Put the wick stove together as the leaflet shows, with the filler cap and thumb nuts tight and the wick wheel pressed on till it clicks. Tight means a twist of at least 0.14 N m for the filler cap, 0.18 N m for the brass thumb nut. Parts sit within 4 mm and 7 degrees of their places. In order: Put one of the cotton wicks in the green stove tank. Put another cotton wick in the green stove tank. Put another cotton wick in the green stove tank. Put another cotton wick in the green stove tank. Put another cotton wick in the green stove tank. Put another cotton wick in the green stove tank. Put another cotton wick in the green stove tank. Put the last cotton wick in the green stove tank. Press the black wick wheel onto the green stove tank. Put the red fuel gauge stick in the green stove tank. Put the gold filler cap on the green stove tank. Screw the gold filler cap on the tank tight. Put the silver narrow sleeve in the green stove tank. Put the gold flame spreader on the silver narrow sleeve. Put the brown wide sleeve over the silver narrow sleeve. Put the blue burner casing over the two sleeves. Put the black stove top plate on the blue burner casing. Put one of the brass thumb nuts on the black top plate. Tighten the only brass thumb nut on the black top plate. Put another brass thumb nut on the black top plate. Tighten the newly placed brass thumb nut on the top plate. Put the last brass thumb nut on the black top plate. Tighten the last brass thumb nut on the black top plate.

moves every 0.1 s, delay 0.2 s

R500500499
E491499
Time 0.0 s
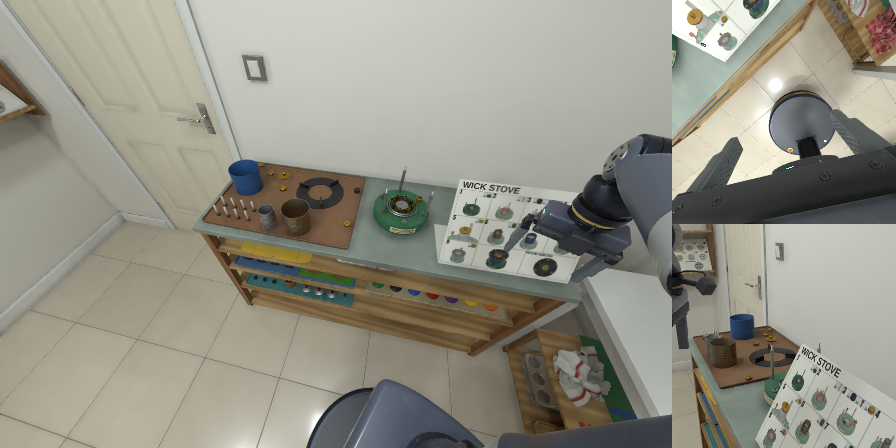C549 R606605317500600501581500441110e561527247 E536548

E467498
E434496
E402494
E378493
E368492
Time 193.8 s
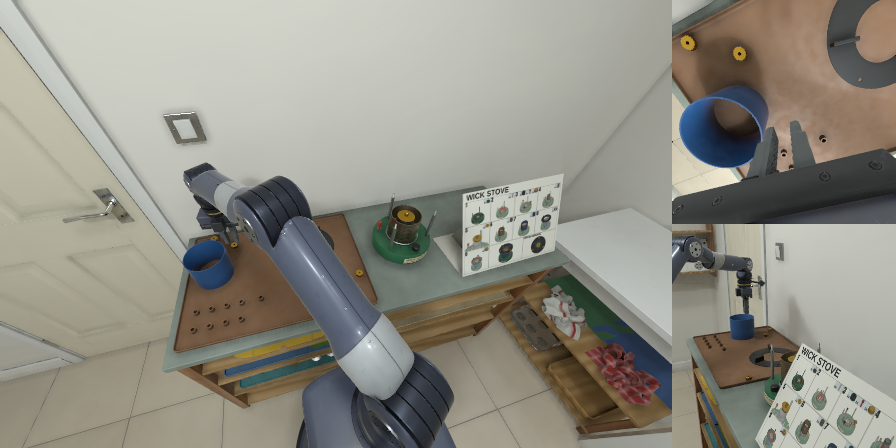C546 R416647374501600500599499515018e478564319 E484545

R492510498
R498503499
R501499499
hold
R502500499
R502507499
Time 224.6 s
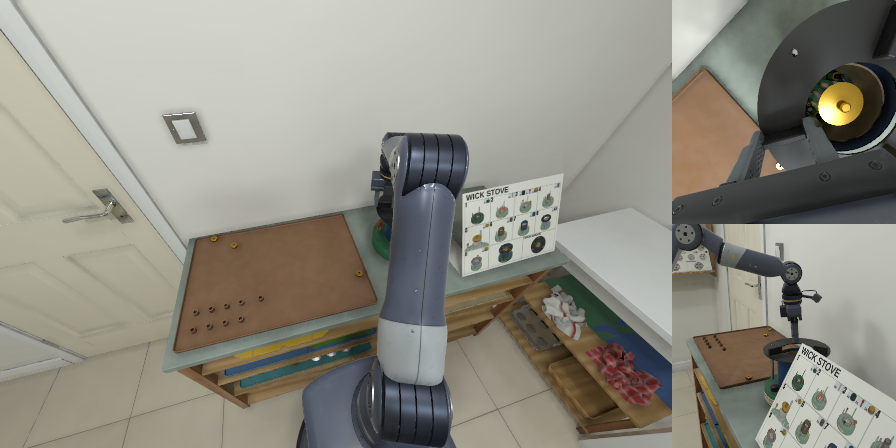C546 R544640410501600507599500487048e536549328 E484545

hold
R500501499
R500504499
R500506499
R500505499
R500502498
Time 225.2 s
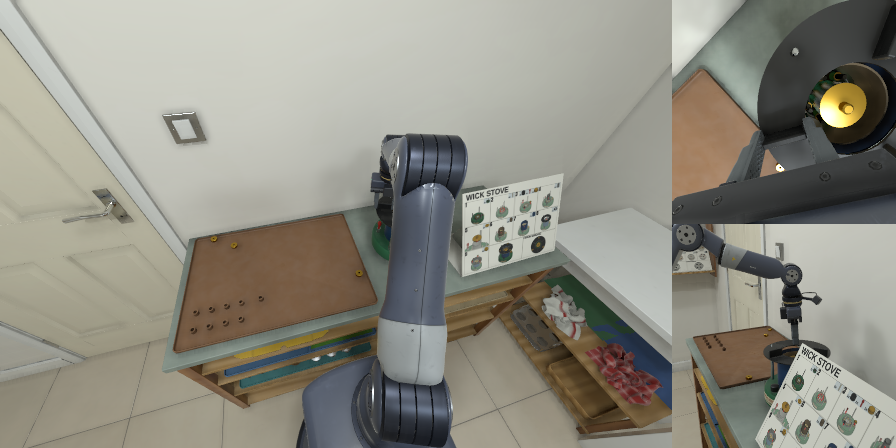C546 R544642411501600507599500487048e536550328 E484545

R500499498
hold
hold
R500499499500500500515
R500499499500500500512
hold
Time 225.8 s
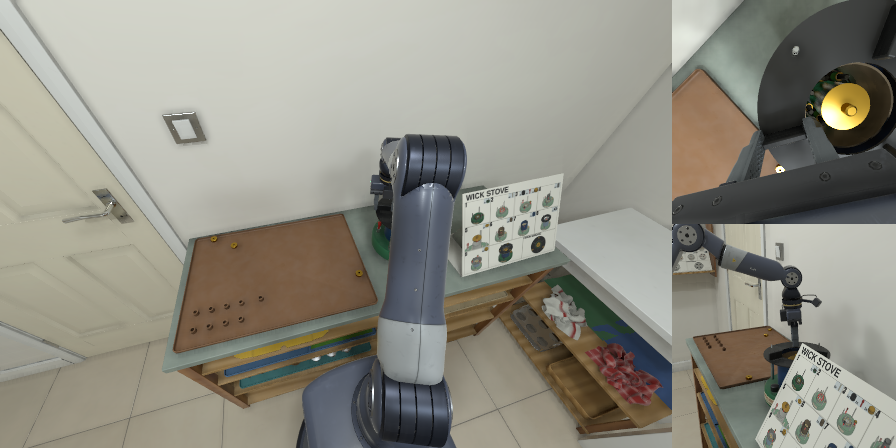C546 R544643410501600507599500487048e536550329 E484545

hold
R500494498
R501483498
R498479494500501500500
R493483486500504500500
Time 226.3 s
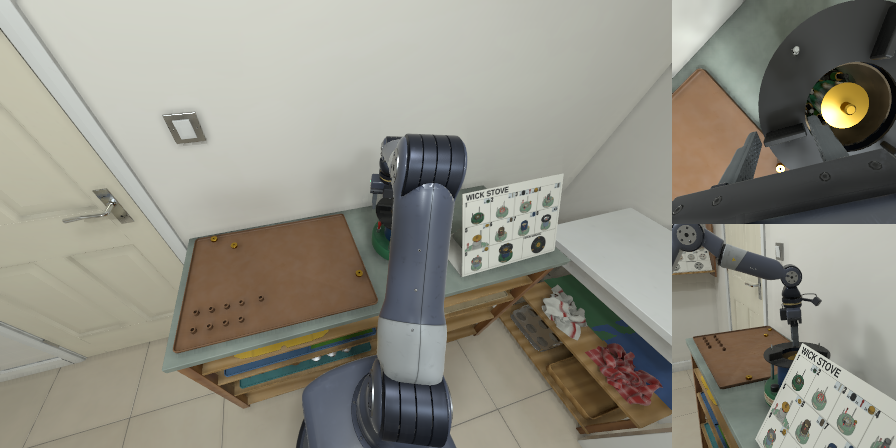C546 R544641410501600507599500487060e536550329 E484545

R487492476500508500500
R483501468500514500500
R481508465500517500500
R482511466500518500500
R483513468500518500500
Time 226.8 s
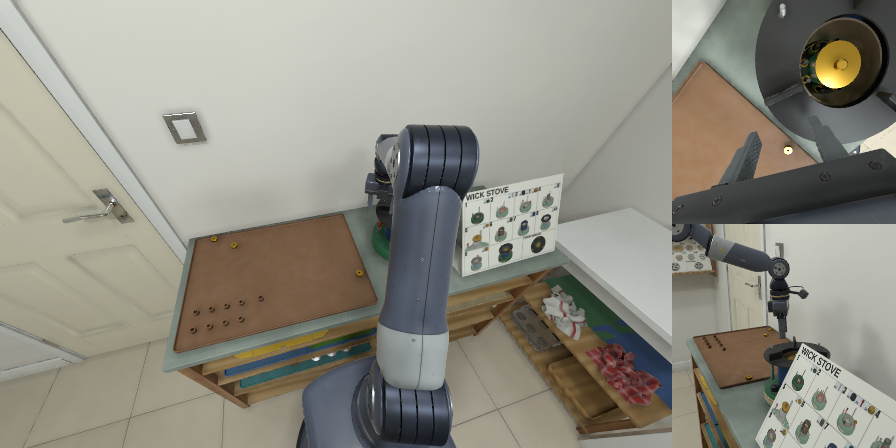C546 R537638398502600507595500469060e533541318 E484545

R485514471500518500500
R486516472500518500500
R487518473501518499500
R486521474501518499500
R488523477500518500500
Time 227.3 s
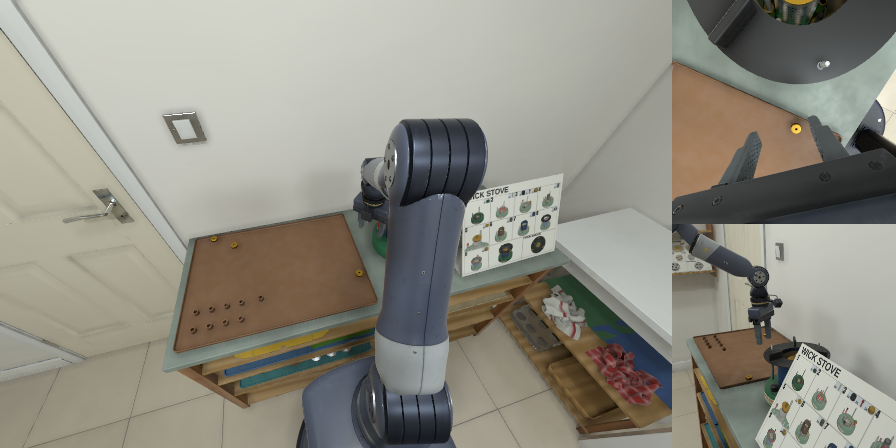C546 R528646382505600506579500438060e529537310 E484545

R489526479500518500500
R491529481500518500500
R492534484500518500500
R494538488500518500500
R496537492501515500500
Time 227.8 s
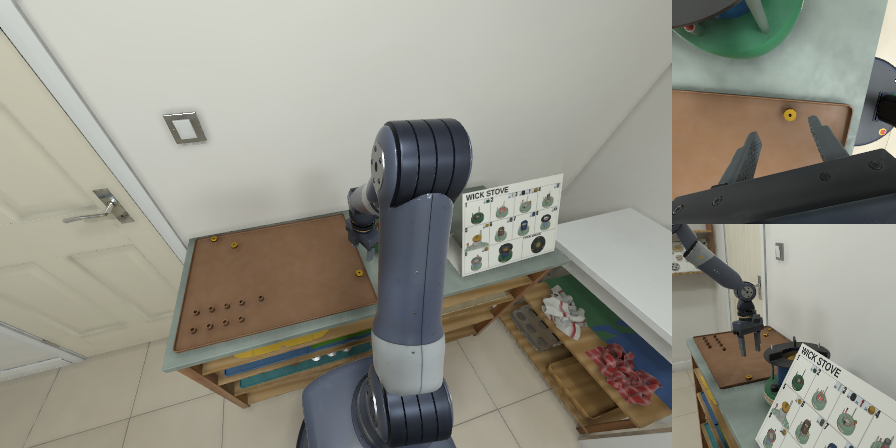C546 R523660372507600504556500417060e526538312 E484545

R499532496501509500500
R500523498500504500500
R500510498
hold
hold
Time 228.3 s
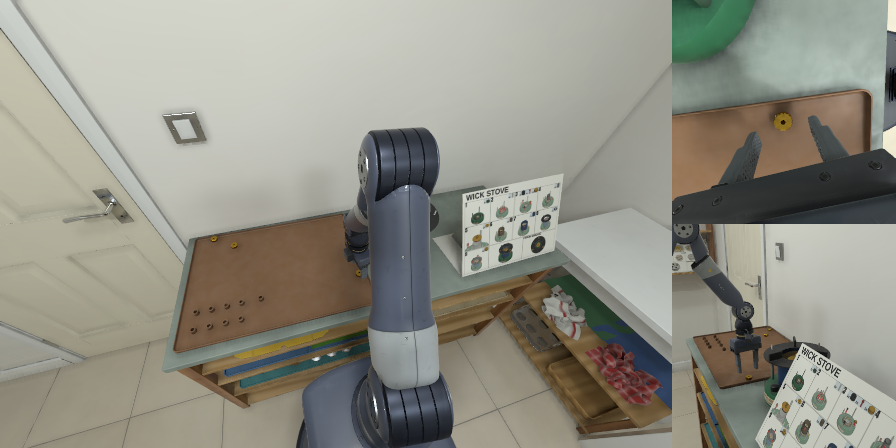C546 R521677369508600503539500408060e523546323 E484545

hold
R502508500500500500479
R503516501
R502518501
R501515500
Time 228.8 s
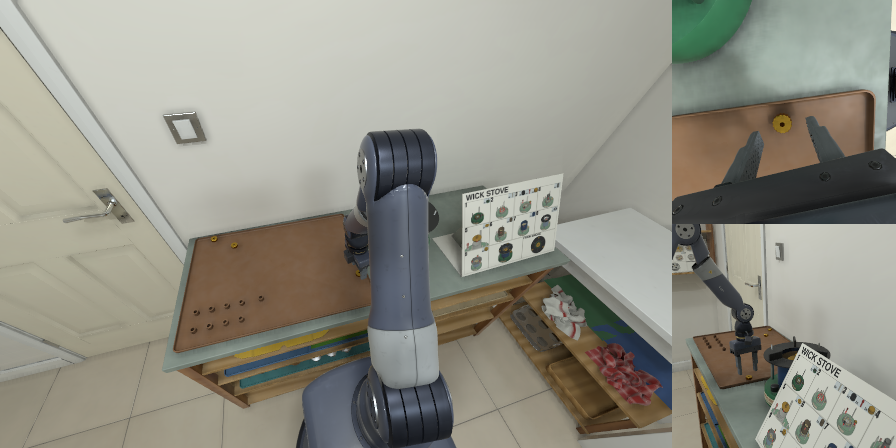C546 R522679369508600503539500408050e523546324 E484545

R501509500
hold
hold
hold
R500499499500500500461
hold
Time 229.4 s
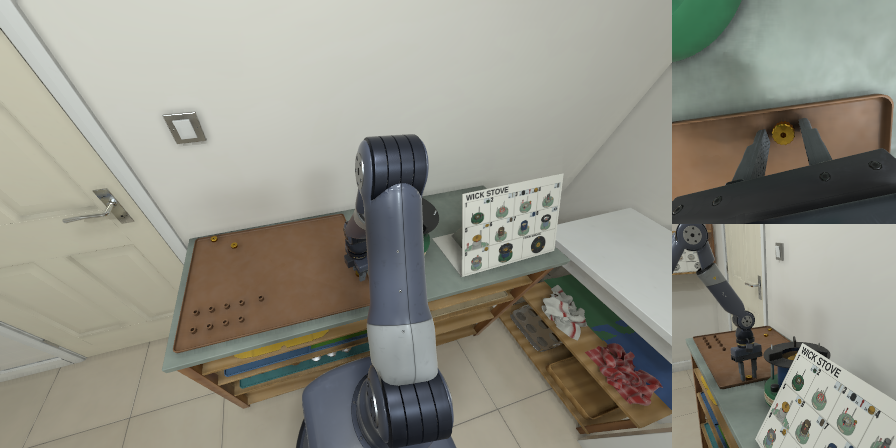C546 R522685369508600503539500408039e523551329 E484545

hold
hold
hold
hold
R501493500
R501482500500499501500
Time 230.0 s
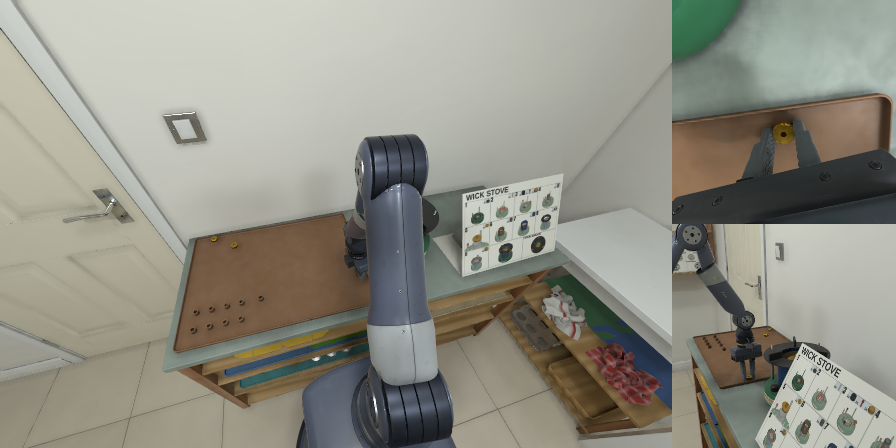C546 R522684369508600503539500408025e523551329 E484545

R502468501500496501500
R503457504500492500500
R506451509500488500500
R509451514500486500500
R512452521500484500500
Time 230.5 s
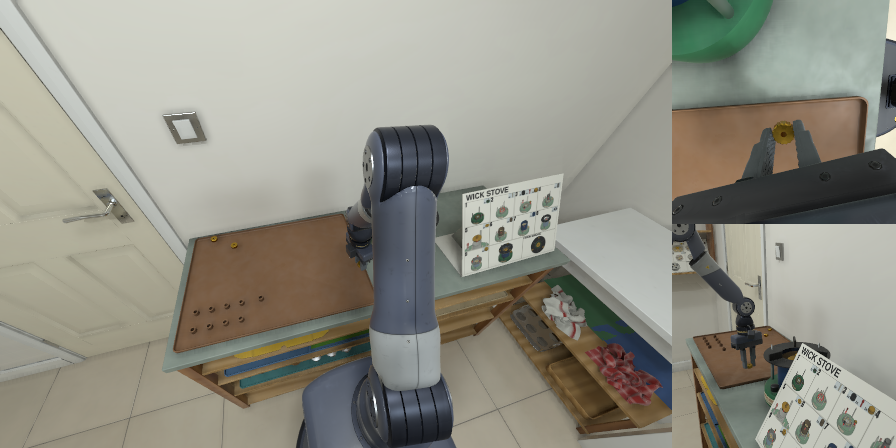C546 R524667371507600504549500413025e525541317 E484545

R514457526500483500500
R517459531500483500500
R519464533500483500500
R521468536500482500500
R523471539500482500500
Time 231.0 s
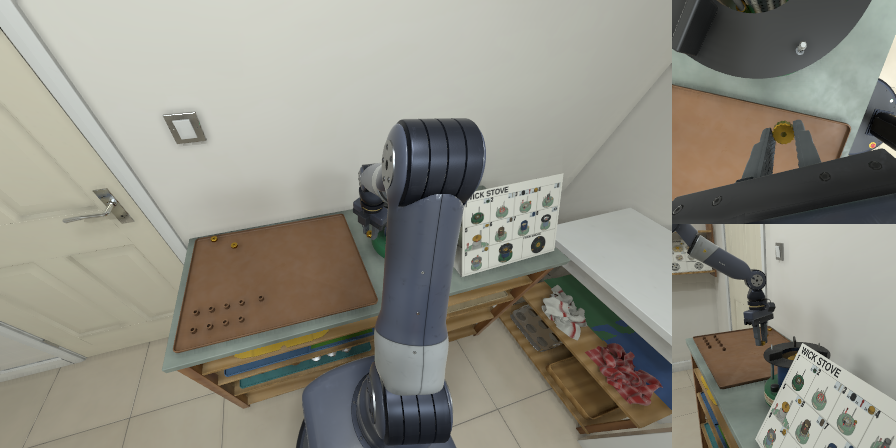C546 R530645384506600506571500430025e529537311 E484545

R524474541500483499500
R524477543500483499500
R524480544500483500500
R525484544500484500500
R525488543501485500500
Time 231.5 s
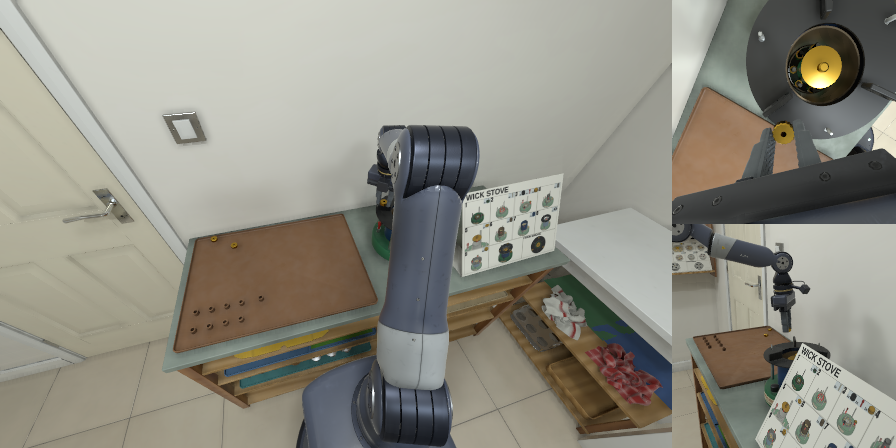C546 R543631406504600507591500458025e534543321 E484545

R524494541501487500500
R519502533501490500500
R512512522501494500500
R506513511
R503506503
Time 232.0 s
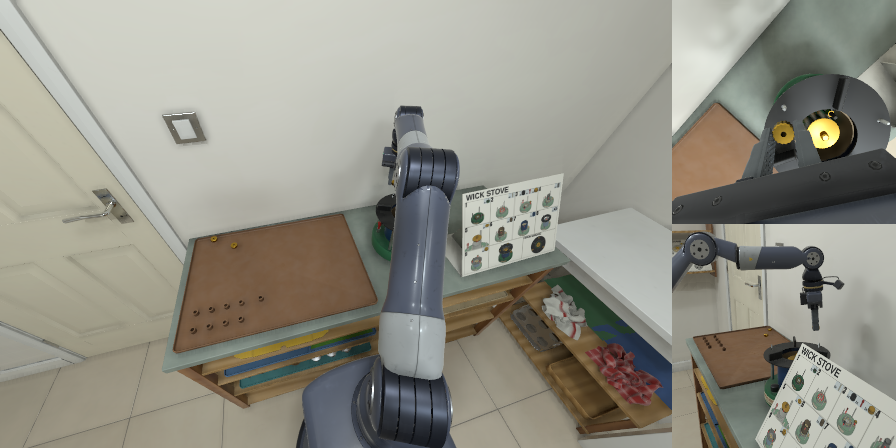C546 R554628427502600508598500480025e541560338 E484545

hold
hold
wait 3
R499499499
hold
hold
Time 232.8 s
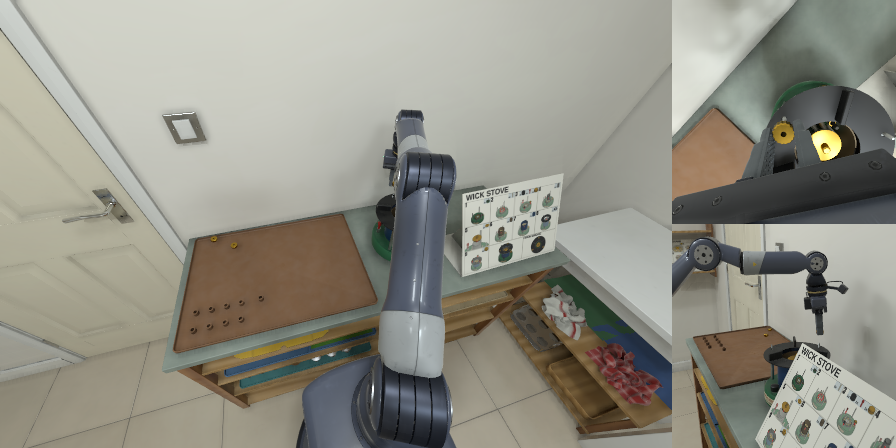C546 R555631429502600509598500481025e542564341 E484545

hold
R500505499
R500512499
R500515498
R500513498
R500509499
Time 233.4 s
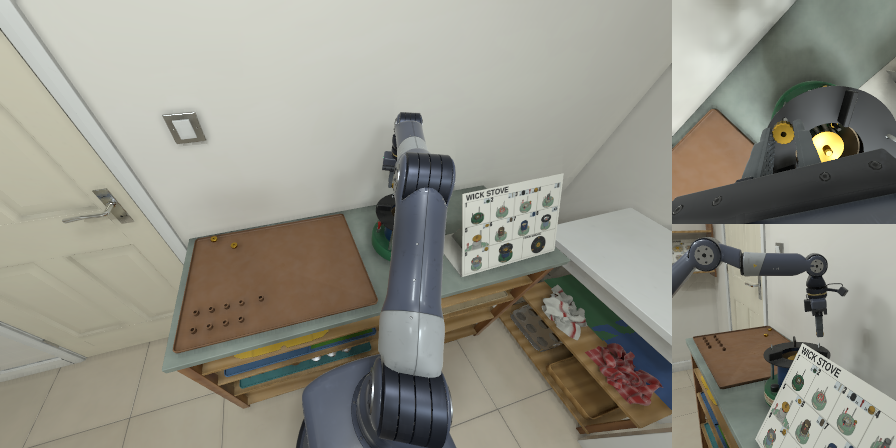C546 R555634429502600509598500481025e542565341 E484545

R500506499
R500506498
R500507498
R499508500
R499508500
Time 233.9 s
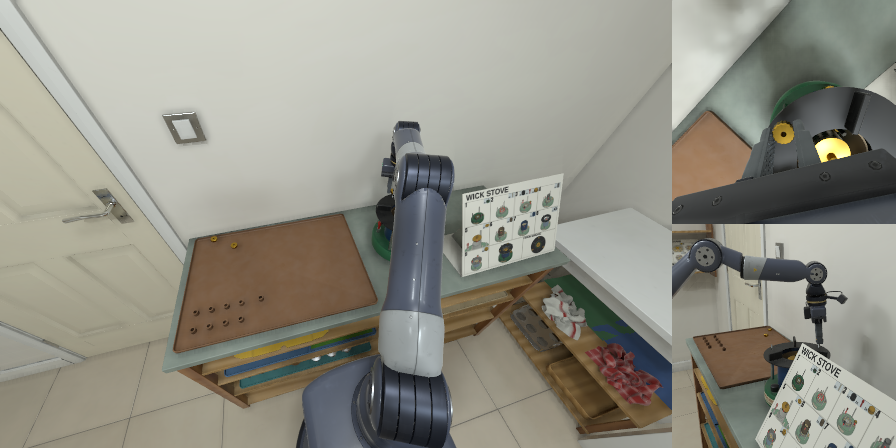C546 R555640429502600509598500481025e542565342 E484545

hold
hold
R499502500500500501515
R499502500500500501511
hold
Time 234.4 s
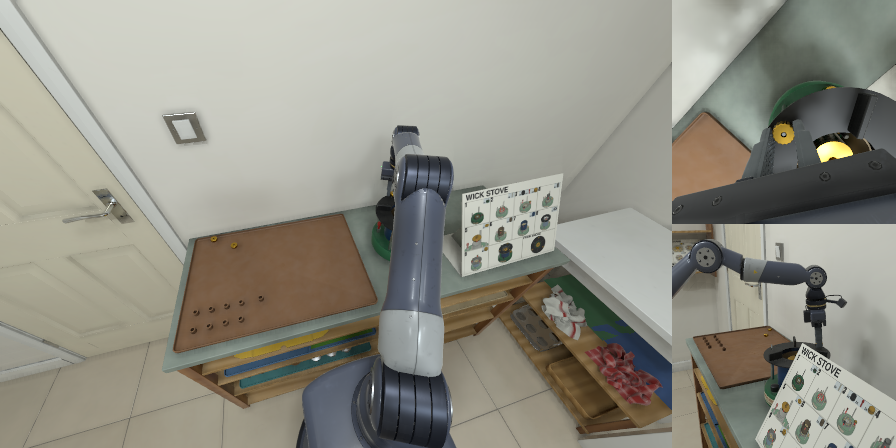C546 R555642429502600509598500481025e542566342 E484545

hold
hold
R501497499496500501500
R501496499491496501500
R501497499493479501500
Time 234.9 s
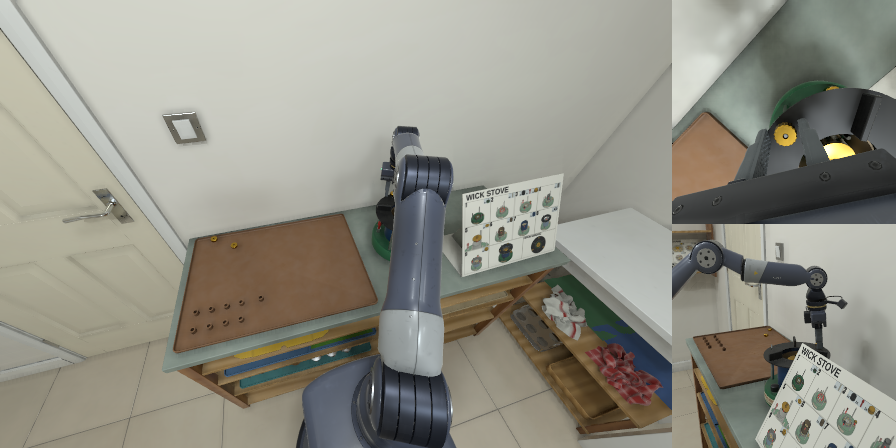C546 R555643429501600508598500481036e542566342 E484545

R500499498498461500500
R500499498500452500500
R499499499500451500500
R500499499500451501500
R500499499500450501500
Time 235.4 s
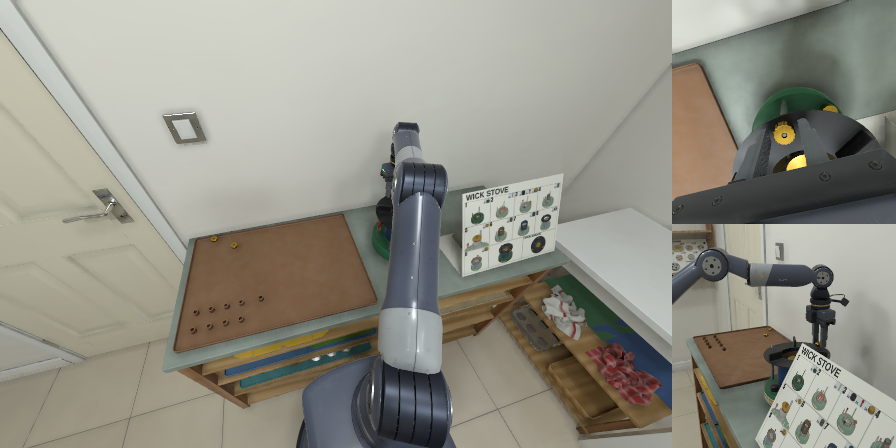C546 R555642429500600500592500538036e543572346 E484545

R500499499500450500500
R500499499500451500500
R500499499500451500500
R500499499500450500500
R500499499500450500500
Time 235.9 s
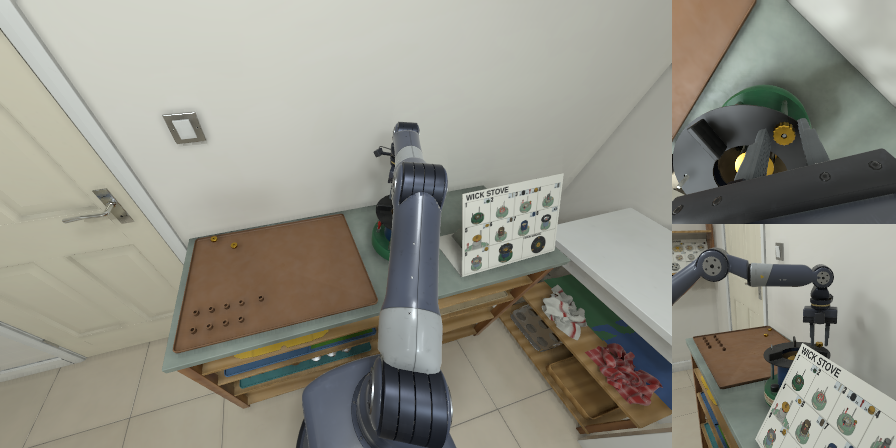C546 R555642429500600500515500599036e543572346 E484545

R500499499500451501500
R500499499500451501500
R500499499500451500500
R500499499500451500500
R500499499500453501500
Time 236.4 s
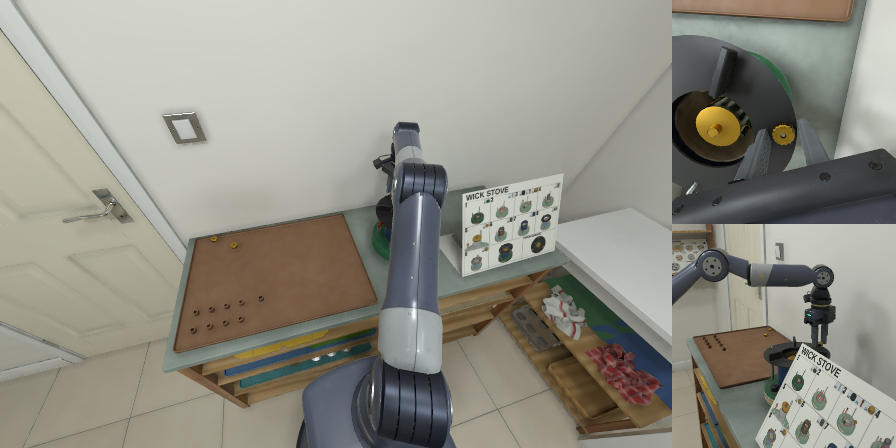C546 R555642429500600500436500577036e543573346 E484545

R501500499500471501500
R500500499500490500500
R500499499
hold
hold
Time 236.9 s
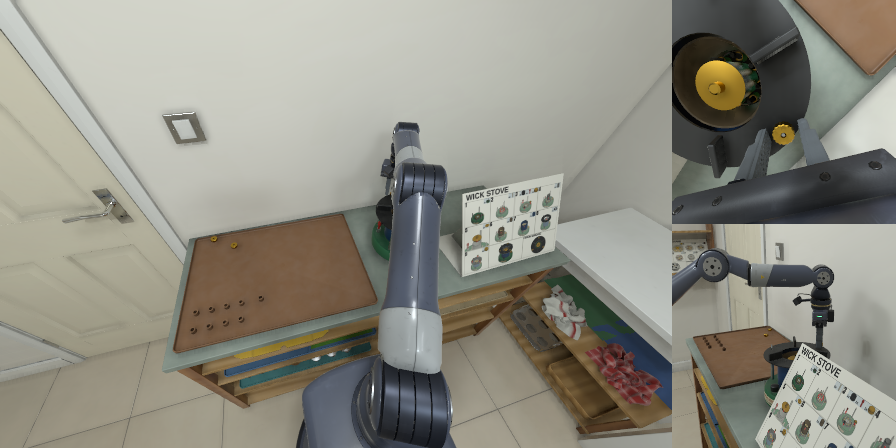C546 R555642429500600500405500533036e543573346 E484545

hold
R500499499501504500464
R501499499501510500500
R501499499500528500500
R500500499500546500500
R500500499500554499500
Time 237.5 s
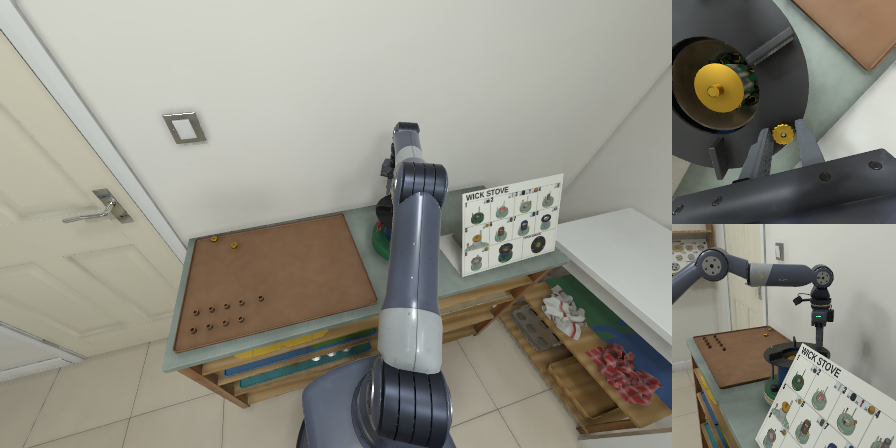C546 R555642429500600500410500544025e543572346 E484545

R500500499500555499500
R500500499500555499500
R500500499500556500500
R500500499500555500500
R500500499500555499500
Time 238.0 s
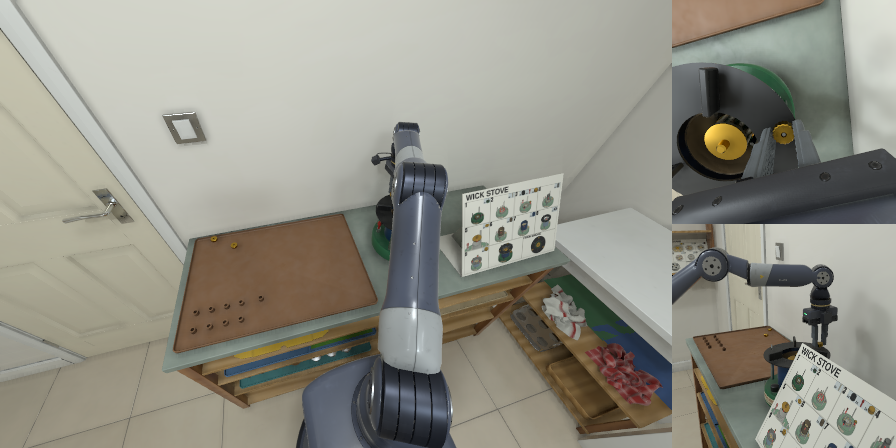C546 R555642429500600500480500598024e543572346 E484545

R500500499500555499500
R500500499500556500500
R500500500500556500500
R500500500500555499500
R500500500501555499500
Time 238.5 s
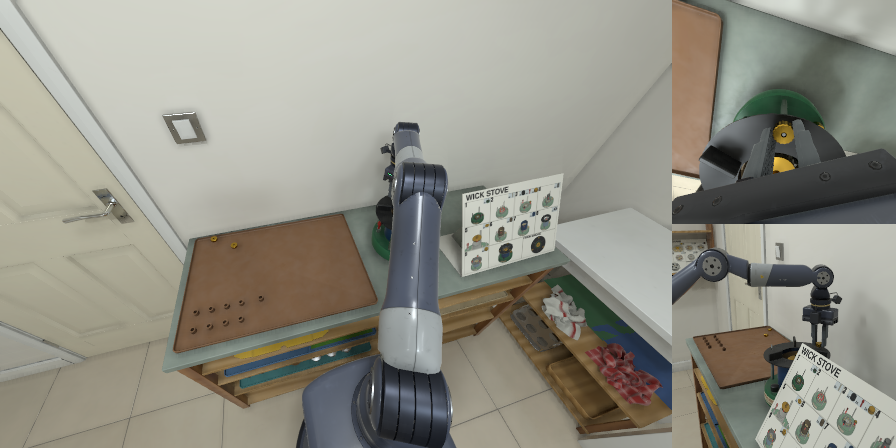C546 R555642429500600500574500567024e543572346 E484545

R500500500501556499500
R500500500501556499500
R500499500500557499500
R500499500500555499500
R500499500501556499500
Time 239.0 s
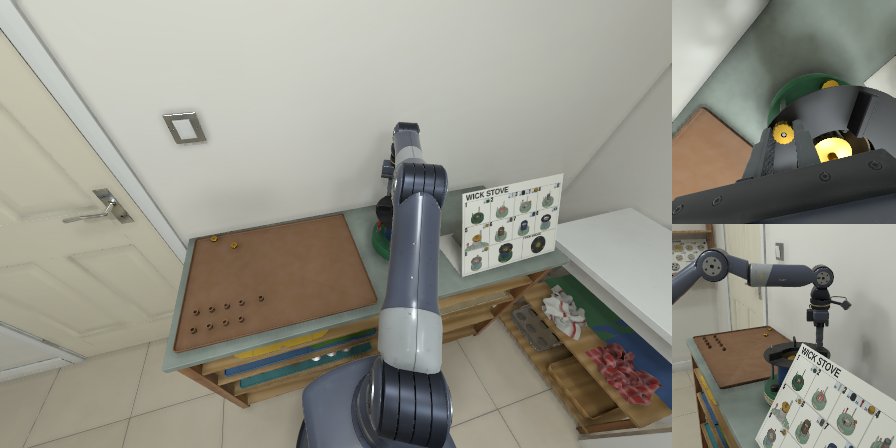C546 R555642429500600500591500460024e543573346 E484545

R501499500501555499500
R501499499500556499500
R501499499500555499500
R500499499500556499500
R500499499500555499500
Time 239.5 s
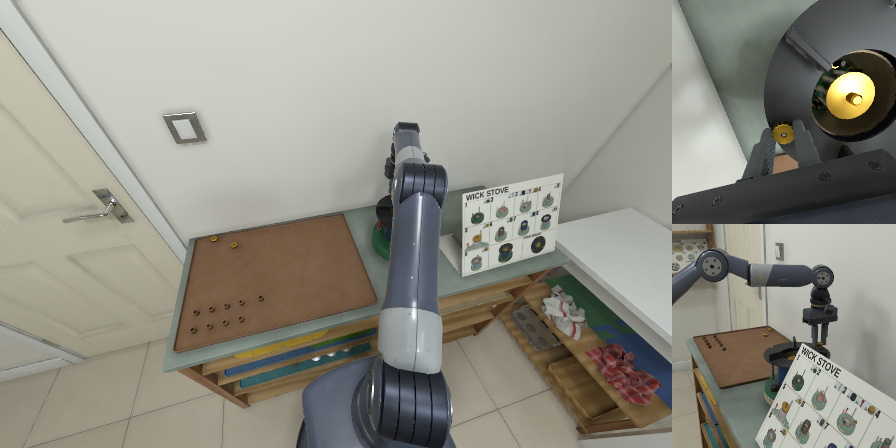C546 R555642429500600500521500402024e543573346 E484545

R500499499500555499500
R501499499501556499500
R501499499501556499500
R500499499500556499500
R500499499500552499500
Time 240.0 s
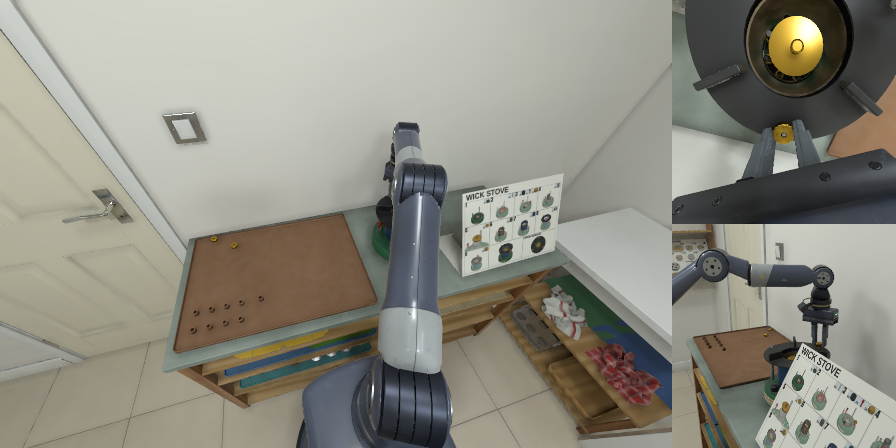C546 R555642429500600500426500432024e543573346 E484545

R500499499500532499500
hold
hold
hold
R500499499500497500514
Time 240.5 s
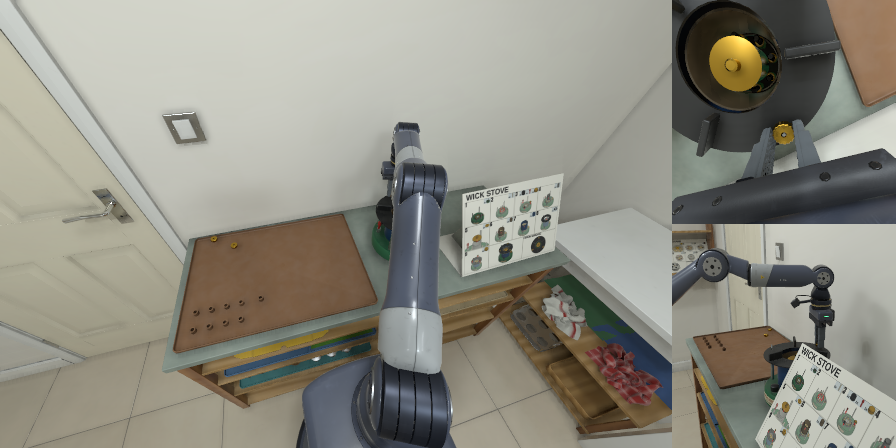C546 R555642429500600500400500497024e543573346 E484545

R500499499500490500509
R500500499500472500500
R500500499500454500500
R500499499500447500500
R500499499500445501500
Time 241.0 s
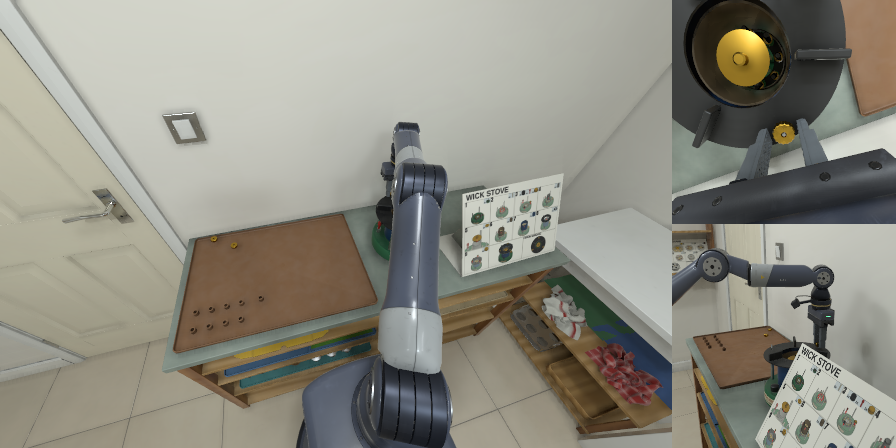C546 R555642429500600500403500476033e543573346 E484545

R500499499500444501500
R501499499500444501500
R500499499500444501500
R500499499500444500500
R500499499500445500500
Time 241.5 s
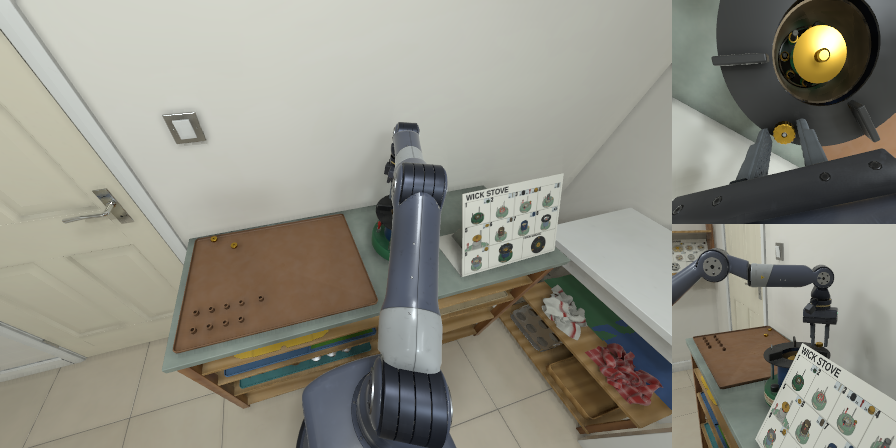C546 R555642429500600500470500405033e543573346 E484545

R500499499500446501500
R500500499500445501500
R500499499500444501500
R500499498500444500500
R500499498500445500500
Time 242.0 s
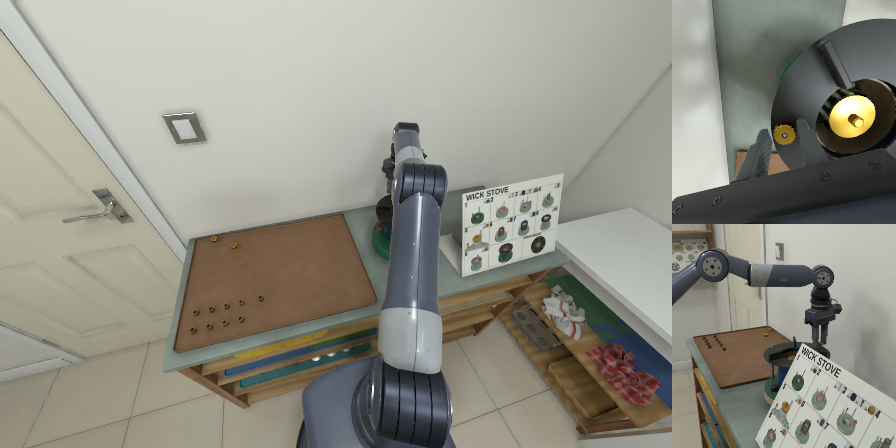C546 R555642429500600500567500426033e543573346 E484545

R500499499500444501500
R500499499500445501500
R501499499500444500500
R500499499500445500500
R500499499500444500500
